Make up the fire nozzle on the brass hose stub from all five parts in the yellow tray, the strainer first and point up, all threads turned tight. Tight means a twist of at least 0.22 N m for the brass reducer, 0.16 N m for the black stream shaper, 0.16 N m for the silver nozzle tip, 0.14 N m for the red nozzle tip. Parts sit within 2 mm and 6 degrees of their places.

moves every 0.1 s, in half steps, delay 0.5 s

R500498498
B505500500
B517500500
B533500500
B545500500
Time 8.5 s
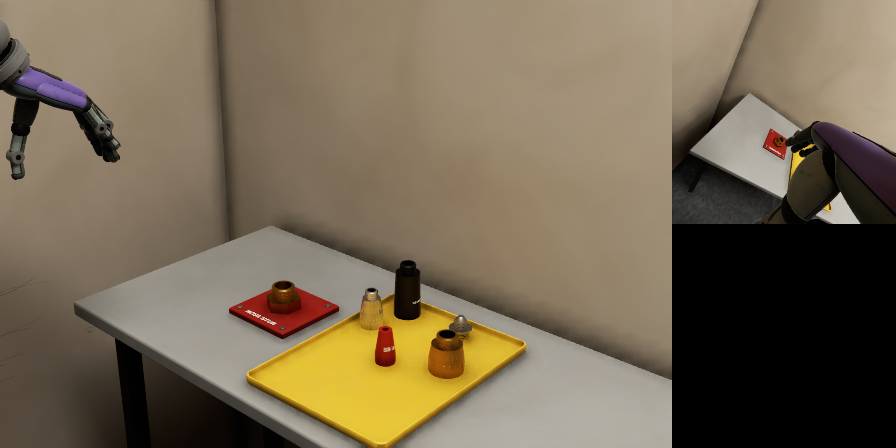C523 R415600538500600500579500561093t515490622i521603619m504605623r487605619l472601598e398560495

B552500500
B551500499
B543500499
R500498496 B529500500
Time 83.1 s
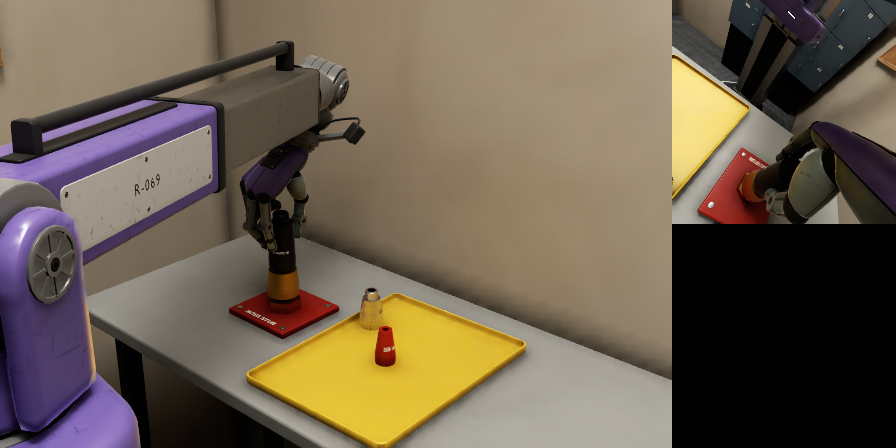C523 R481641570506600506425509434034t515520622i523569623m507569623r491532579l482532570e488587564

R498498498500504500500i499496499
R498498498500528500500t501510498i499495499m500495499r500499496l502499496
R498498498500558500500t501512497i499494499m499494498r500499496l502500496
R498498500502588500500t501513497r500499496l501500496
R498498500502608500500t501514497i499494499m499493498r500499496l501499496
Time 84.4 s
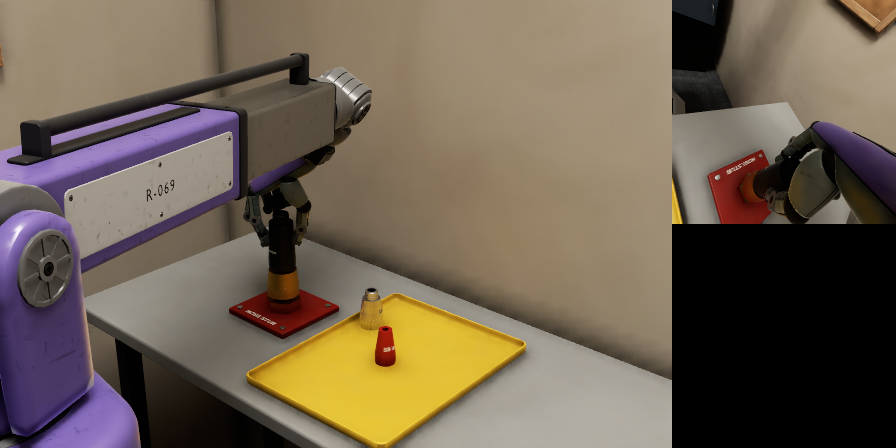C523 R481641571508600497407509535031t515522622i523566623m506569623r492529569l483531559e494587545

R502498496500622498500
R502498496500620498500
R502498496500620498500
R502498496500620498500t503515496i499490498m500489496
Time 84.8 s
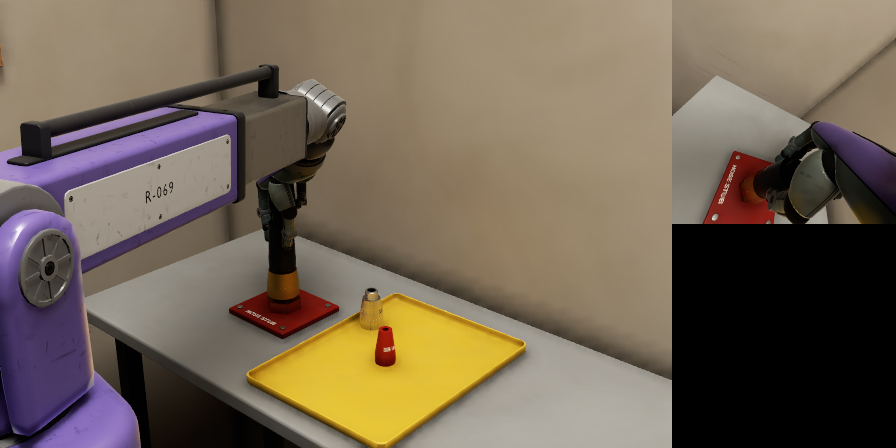C523 R481641571502600491464509593030t514523622i524567623m506569623r492528566l483531557e485586529

R501498494498622498500
R501498494498620498500
R501498494496620498500
R501496494496622498500
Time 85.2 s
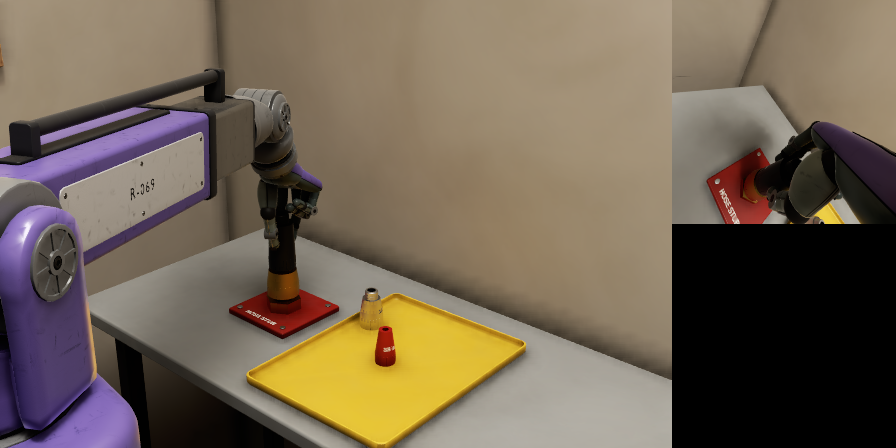C523 R481642571494600492545510589030t514523622i524568623m506570623r492528565l483531557e469586524

R501496494496622500500
R499498494498620500500
R499498494498620502500
R499496494498618502500
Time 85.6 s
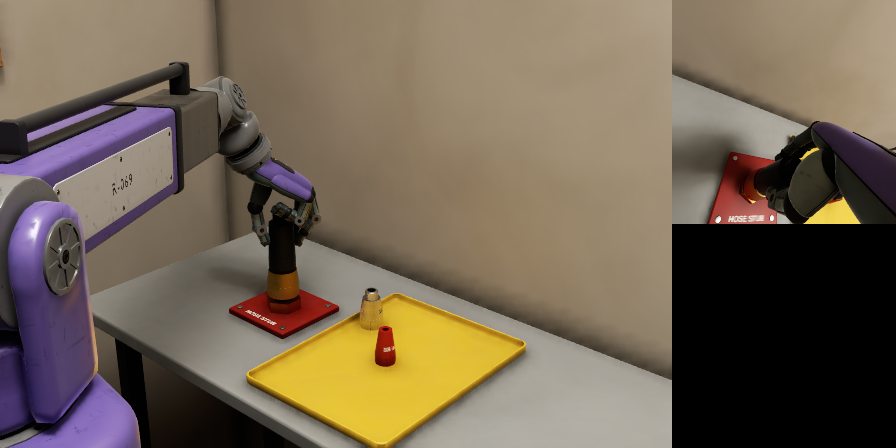C523 R482642571490600499596510526030t515524622i525568623m506570623r492528565l483531557e457586534

R499496494496602502500
R496496496496580502500
R498496496498548502500
hold
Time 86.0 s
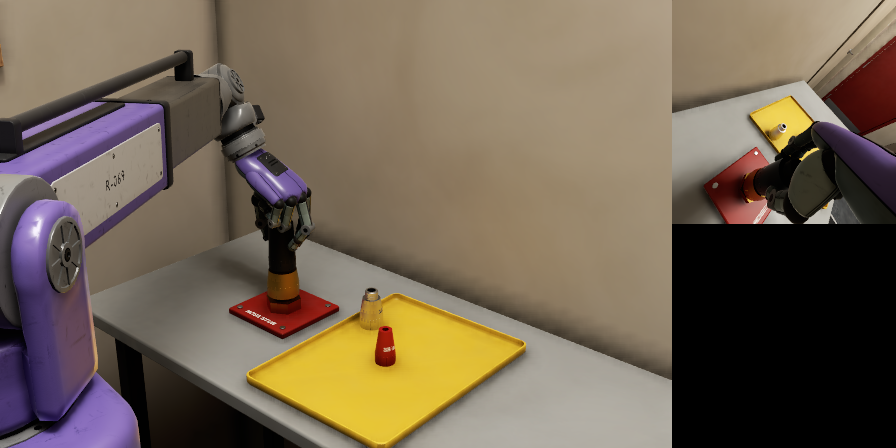C523 R482642571493600507583510446030t516523622i525568623m506570622r492528565l483531557e456587552

hold
R498496498
hold
Rt500509498i499495499m500495499r500500499
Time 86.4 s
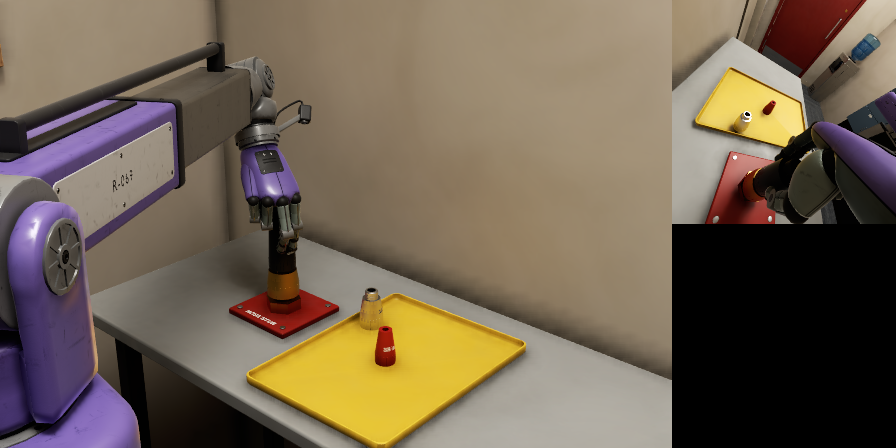C523 R482642570498600509533509406030t516523622i525567623m506569622r492528565l483531557e464587565

R498496498500498500500t500499500i500499500m500499500r500500501l501500500
R498496498500484500500i500501500m500501500r499500500l500500499
R500496498500458500500t500499500r500500499l499500500
R500498500502428500500i500501500m500501500r500500499l500500501
R502498500502402500500t500499500m500501500l500500501
R500498500502386500500t500495500i500505500m500505500r500500501
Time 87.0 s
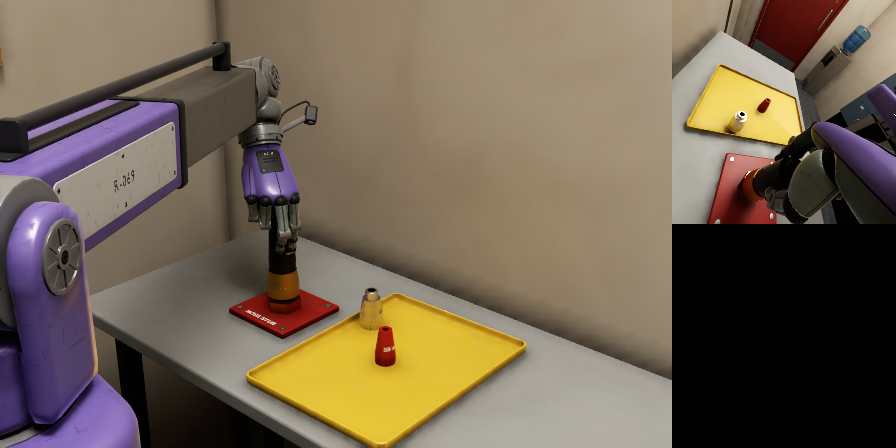C523 R482642570497600509530509405031t516522622i525567623m506569623r492528565l483531557e466587567

R500498500502380498500t499493500i499511500m500510500r500501506l500499505
R500498502502378498500t499495500l500501509
R500496502502378496500i499506500m500505500l500500507
R498496500502378498500r500501503
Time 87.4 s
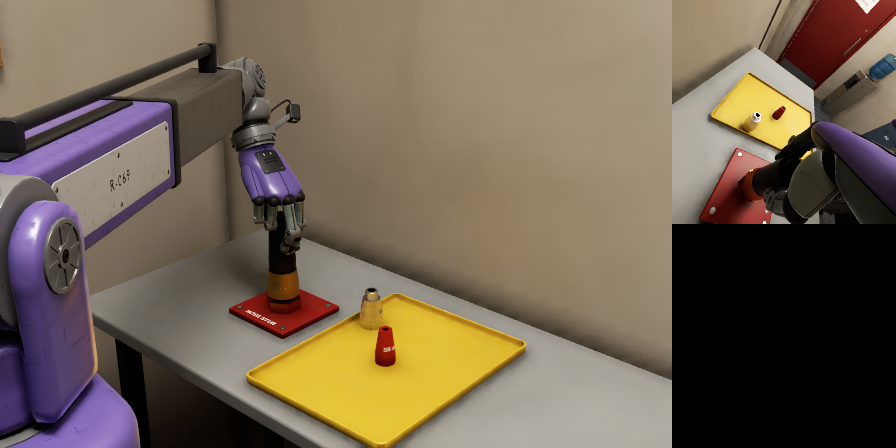C523 R482642571494600507560510421035t516521622i525570623m506571623r492528565l482531556e462587563

R498498498502378498500i500499500r500501503l500500505
R498498498504378498500r500501503
R498498498504380500500r499501503
R498496498504380500500r499501503l500501502
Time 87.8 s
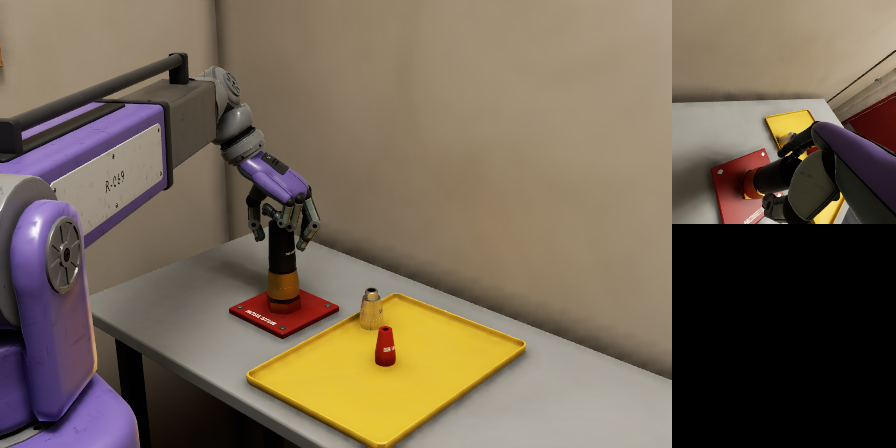C523 R482642571490599500599510491050t516515622i524580623m506580623r492529571l482531562e455586547

R498496498502380500500l500501502
R498498498504380500500r500501502
R500498498504378502500l500501502
R500498496502380502500
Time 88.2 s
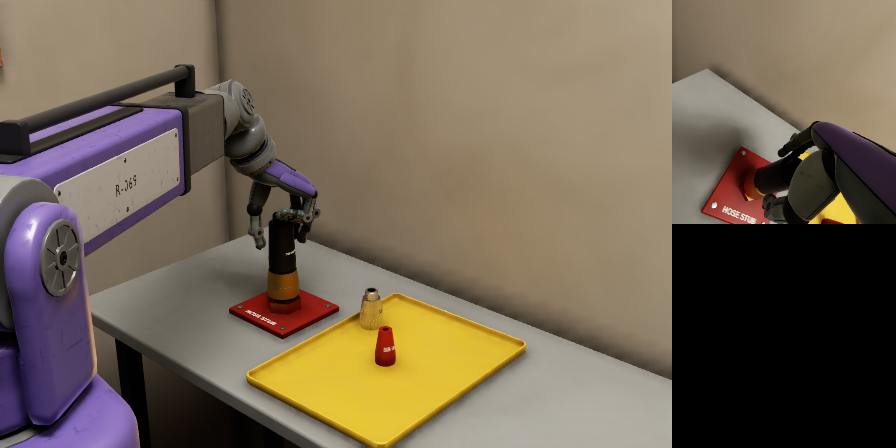C523 R481642571493600493572510568051t515515622i524580623m506581623r492530575l482531567e460586530

R500496496502378502500
R500496496502378502500
R500496496502380502500
R501498494500378502500
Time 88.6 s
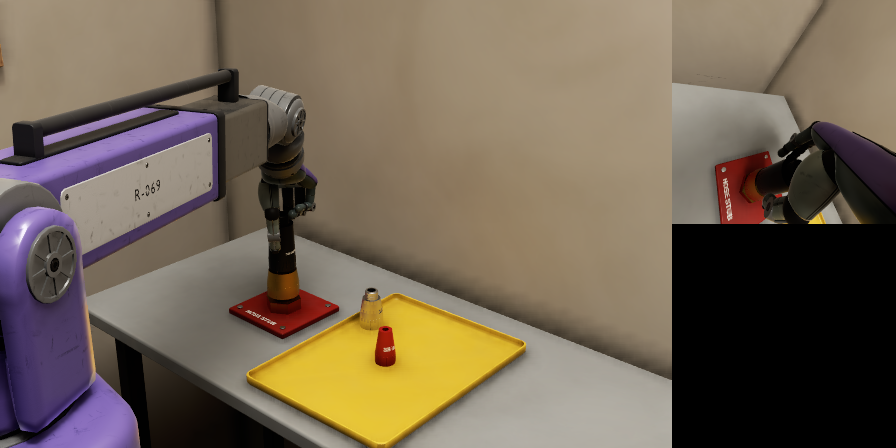C523 R480642571501600491498509600051t515515622i524580623m506581623r491531578l482531569e474586524

R501498494498380500500
R503498494498380500500
R503498494498378500500
R502498496498388502500
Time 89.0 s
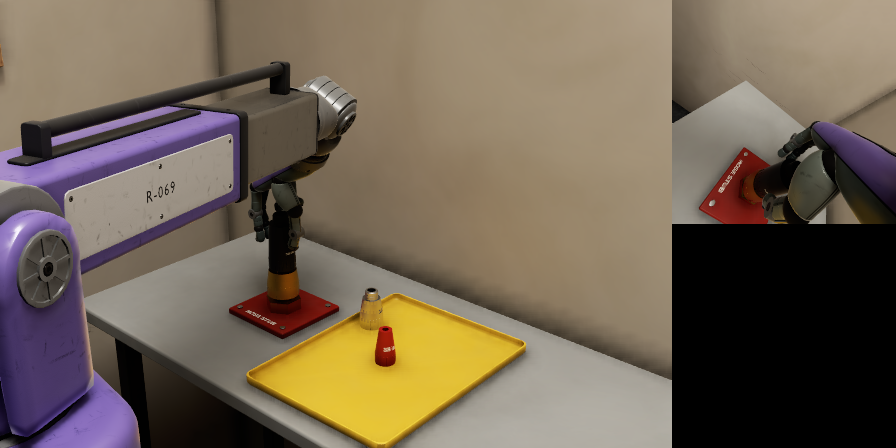C523 R480641571507600495424509565050t515515622i524580623m506581623r491532578l482532570e488586533

R502498498498406502500
R502496498498436500500
R500496498498470498500
hold
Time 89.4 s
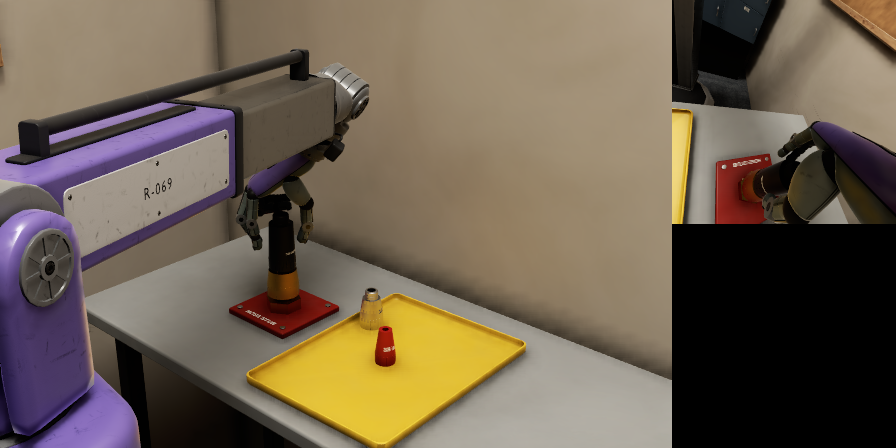C523 R481641570509600502401509487050t515515622i524580623m506581623r491532578l482532570e494586551

R500498498
R500498496500500500500
hold
Rt500501500m500498500
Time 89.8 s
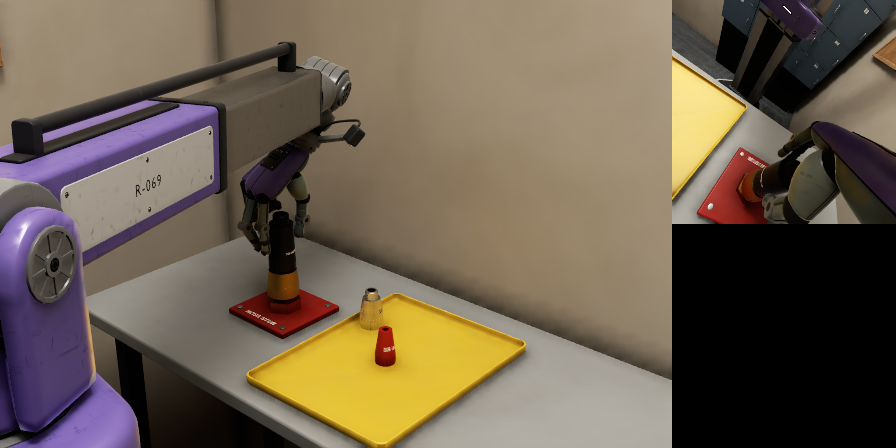C523 R481641570506600507424509436050t515515622i524580623m506581623r491532578l482532570e489587563

R500498498t500504500i500497500m500495500
hold
Ri500496500m500495500
Rt499502500i500495500m500495500
Ri500494500m500495500
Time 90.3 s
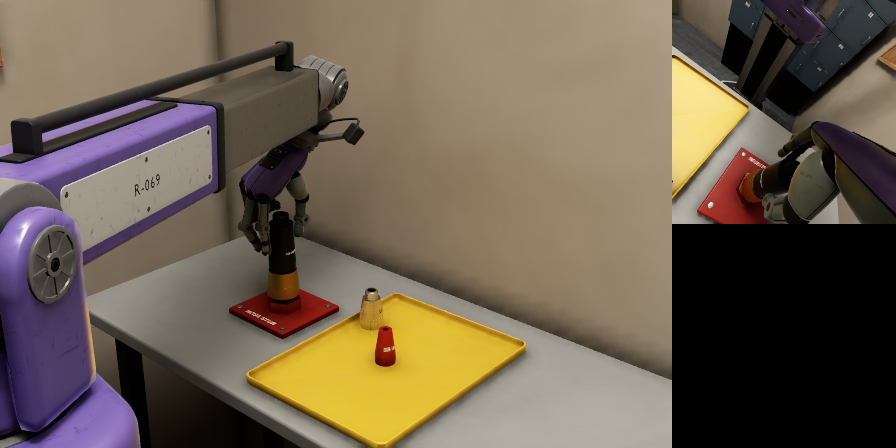C523 R481641570507600506425509435050t515515622i524580623m506581623r491532578l482532570e488587564

Rt500502500i500493500m500495500
Rt500504500i500493500m500495500
Rt500505500i500493500m500495500
Rt500500499i500493500m500495500
